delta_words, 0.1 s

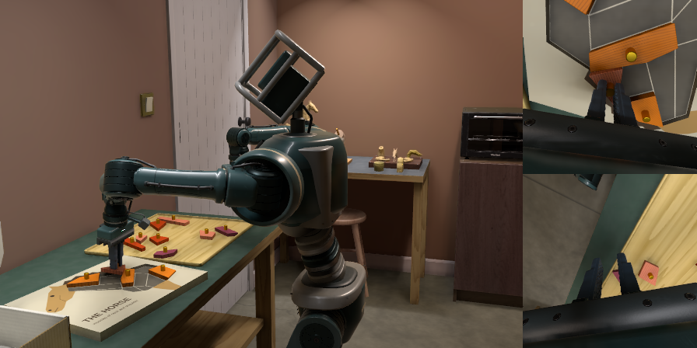R -76 456 1850, 1 100 -1, -95 1 -32, 22. L -422 563 1563, -8 99 9, -38 6 -92, 12. Base. Camera 616, 0 20 98, 100 2 0

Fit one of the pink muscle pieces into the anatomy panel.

R right 0 L right 1 down 1 near 2 tipnear 1 tipright 1 close 12 B500500500
